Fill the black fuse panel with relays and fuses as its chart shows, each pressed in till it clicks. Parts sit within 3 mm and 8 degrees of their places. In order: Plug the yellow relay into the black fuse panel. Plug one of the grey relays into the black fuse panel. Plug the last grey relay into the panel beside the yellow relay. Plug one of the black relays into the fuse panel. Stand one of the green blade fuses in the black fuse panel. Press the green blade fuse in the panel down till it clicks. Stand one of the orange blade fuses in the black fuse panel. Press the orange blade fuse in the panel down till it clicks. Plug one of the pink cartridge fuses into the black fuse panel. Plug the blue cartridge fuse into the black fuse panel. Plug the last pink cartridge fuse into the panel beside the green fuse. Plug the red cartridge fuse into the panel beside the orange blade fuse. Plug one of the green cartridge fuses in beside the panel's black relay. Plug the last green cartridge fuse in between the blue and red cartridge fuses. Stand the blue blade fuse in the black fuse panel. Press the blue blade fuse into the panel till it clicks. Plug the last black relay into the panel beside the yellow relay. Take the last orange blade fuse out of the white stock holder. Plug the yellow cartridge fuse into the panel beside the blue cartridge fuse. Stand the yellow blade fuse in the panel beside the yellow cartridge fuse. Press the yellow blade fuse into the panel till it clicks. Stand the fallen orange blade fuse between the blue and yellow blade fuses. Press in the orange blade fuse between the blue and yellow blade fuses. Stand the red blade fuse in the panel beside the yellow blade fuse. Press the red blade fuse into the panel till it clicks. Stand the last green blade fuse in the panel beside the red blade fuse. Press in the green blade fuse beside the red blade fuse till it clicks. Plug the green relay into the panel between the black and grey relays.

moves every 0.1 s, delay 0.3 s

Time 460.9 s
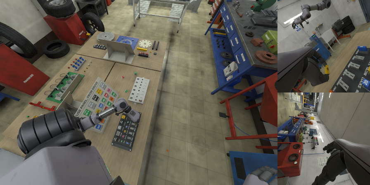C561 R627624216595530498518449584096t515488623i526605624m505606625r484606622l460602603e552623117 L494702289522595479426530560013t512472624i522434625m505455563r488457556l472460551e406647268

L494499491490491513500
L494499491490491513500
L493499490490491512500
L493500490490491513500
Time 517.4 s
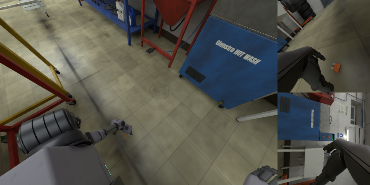C561 R627621215595530497519449584096t515488623i526605624m505606625r484606622l460602603e552620117 L472764278500600500407500536050t515497624i525408627m505456574r489460566l473462559e421650252

L498502493500519500500t500496494i499509489
L498503493500519500500t500496498i500509488
L498503493500519500500t500497499i499509491
L498502493500519501500t500494499i500500501
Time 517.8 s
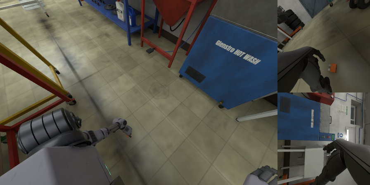C561 R627621215595530497519448584096t515488623i526605624m505606625r484606622l460602603e552620117 L472764276500600500418500557035t516485611i524414622m505456574r489460566l473462559e425651255

L499502494500518501500t501490498i500504501m500500498r500500498l500500498
L499502494500516500500t500501500i500501498m500500501r500500501l500500501
L499502496500512500500t500498500i500508495m500500499r500500499l500500499
L499501497500507501500t500491498i499514493m500500497r500500497l500500498
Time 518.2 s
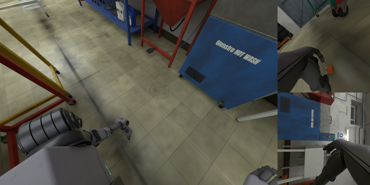C561 R627621215595530497519448584096t515488623i526605624m505606625r484606622l460602603e552620117 L471765273500600500437500578025t516480608i523424611m505456574r489460566l473462559e430652256

Lt500502500i500499500m500500501r500500501l500500501
Lt500506501m500500502r500500502l500500502
L500500500500500500500i501492503
Li500498501
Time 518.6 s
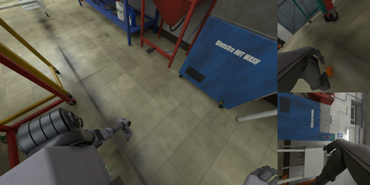C561 R627621215595530497519448584096t515488623i526605624m505606625r484606622l460602603e552620117 L471766271500600500452500588011t516472607i523435606m505456572r489460564l473462558e434652257

hold
hold
L501505501500502500500
L501510501499503500500
L502512502
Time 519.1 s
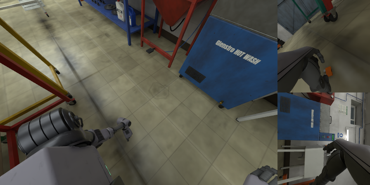C561 R627621215595530497519448584096t515488623i526605624m505606625r484606622l460602603e552620117 L471766271500600501452499588024t516480608i523427610m505456574r489460566l473462560e435652257

L501512502500501500500
L500510501
L499508499
L499505499
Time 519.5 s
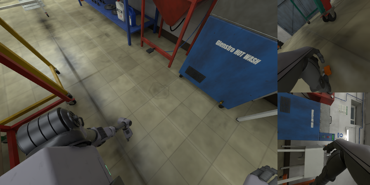C561 R627621215595530497519449584096t515488623i526605624m505606625r484606622l460602603e552620117 L471769271500600500455500589024t516480608i523427610m505456574r489460566l473462560e440653261

hold
L500501500
hold
hold
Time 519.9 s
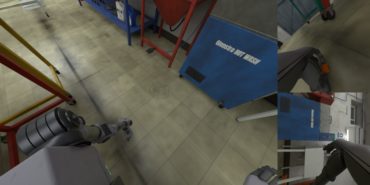C561 R627621215595530497519449584096t515488623i526605624m505606625r484606622l460602603e552620117 L471773271500600500455500589024t516480608i523427610m505456574r489460566l473462560e445652265

hold
hold
L500501500
hold
hold
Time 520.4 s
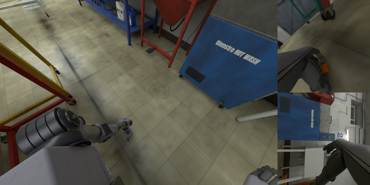C561 R627621215595530497519448584096t515488623i526605624m505606625r484606622l460602603e552620117 L471773271500600500455500589024t516480608i523427610m505456574r489460566l473462560e446652266

L500501500
hold
L500502500
hold
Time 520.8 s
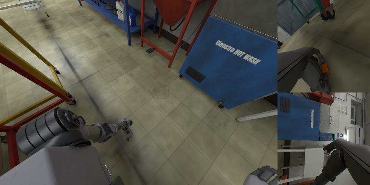C561 R627621215595530497519448584096t515488623i526605624m505606625r484606622l460602603e552620117 L471773271500600500455500589024t516480608i523427610m505456574r489460566l473462560e446652266

hold
hold
hold
Lt500496500i500504500
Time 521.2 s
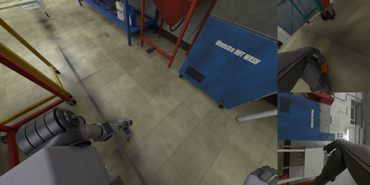C561 R627621215595530497519449584096t515488623i526605624m505606625r484606622l460602603e552620117 L471774271500600500455500589024t516480608i523427610m505456574r489460566l473462560e448652267

Lt500494500i500505500
Li500505500
Li500505500
Li500505500
Lt500503500i500501500
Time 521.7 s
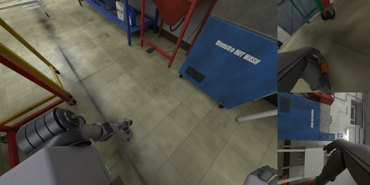C561 R627621215595530497519448584096t515488623i526605624m505606625r484606622l460602603e552620117 L471774271500600500455500589017t516476608i523431610m505456574r489460566l473462560e448652267

Lt500501499i500502498m500500499r500500499l500500499
L500501500t500498499i500503498m500500497r500500497l500500497
hold
L500501500t500496499i500504499m500500497r500500497l500500497
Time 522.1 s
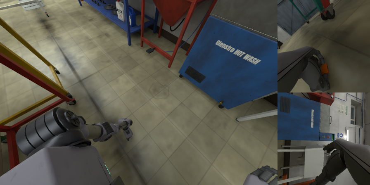C561 R627621215595530497519449584096t515488623i526605624m505606625r484606622l460602603e552620117 L471774271500600500455500589016t516476608i523434610m505456574r489460566l473462560e448652267

Lm500500497r500500497l500500498
L500502500m500500497r500500497l500500498
Li500505499m500500497r500500497l500500498
L500501500m500500497r500499497l500499498
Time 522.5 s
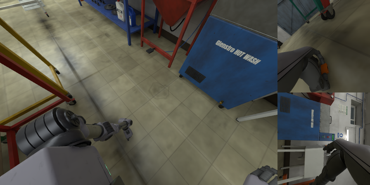C561 R627621215595530497519448584096t515488623i526605624m505606625r484606622l460602603e552620117 L471774271500600500455500589014t516475608i523435609m505456571r489460563l473462557e448652268

hold
L500500500m500499498l500499499
Lm500499498r500499499l500499499
L500500500
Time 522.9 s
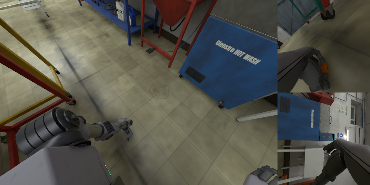C561 R627621215595530497519448584096t515488623i526605624m505606625r484606622l460602603e552620117 L471775271500600500455500589014t515474607i523435609m505456567r488459558l473462554e449652269

hold
hold
L500498500
L500496500
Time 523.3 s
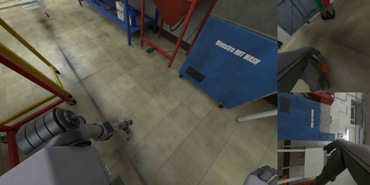C561 R627621215595530497519449584096t515488623i526605624m505606625r484606622l460602603e552620117 L471774271500600500455500589014t515474608i523435609m505455564r488458557l472461553e449652268

L500494499
L500492499
L500491499
L499491500
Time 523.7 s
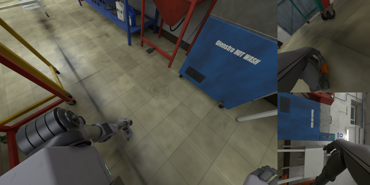C561 R627621215595530497519448584096t515488623i526605624m505606625r484606622l460602603e552620117 L471773271500600500455500589014t515474608i523435610m505455564r488458557l472461553e446652266

L500491500
L500491501
L500493500
L500496500
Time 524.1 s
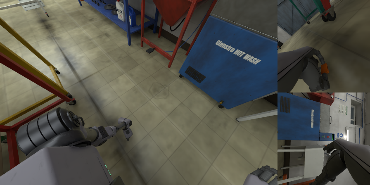C561 R627621215595530497519448584096t515488623i526605624m505606625r484606622l460602603e552620117 L471770271500600500455500589014t515474608i523435610m505455564r488458557l472461553e440653261

hold
hold
hold
L505499504500497499500
